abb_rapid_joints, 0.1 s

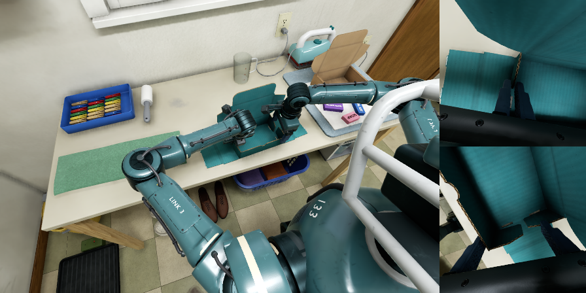R joints 92 33 -95 102 83 -84 -14, 473 -107 62, 14 -1 -99, 98 -11 14, 91. L joints 93 30 -99 107 68 -77 80, 493 82 54, 38 0 -93, -1 -100 0, 9. Torso joints 364. Base. Camera 74 258 705, 52 -15 -84, -31 -95 -2
T_ROB_R: MoveAbsJ [91.9,32.6,-94.6,102.2,83.2,-83.7,-13.7], vmax, fine, tool0;
T_ROB_R: g_MoveTo 91.5;
T_ROB_L: MoveAbsJ [92.5,30.0,-99.2,106.7,68.0,-77.1,80.1], vmax, fine, tool0;
T_ROB_L: g_MoveTo 8.6;
Set_torso [364.4];
Set_base [0.0,0.0,0.0];

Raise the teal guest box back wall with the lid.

T_ROB_R: MoveAbsJ [91.0,31.9,-94.9,100.2,84.7,-84.0,-15.3], vmax, fine, tool0;
T_ROB_R: g_MoveTo 91.2;
T_ROB_L: MoveAbsJ [98.0,32.6,-99.3,109.4,74.4,-78.4,78.8], vmax, fine, tool0;
T_ROB_L: g_MoveTo 9.3;
Set_torso [361.1];
Set_base [-0.1,0.0,0.0];
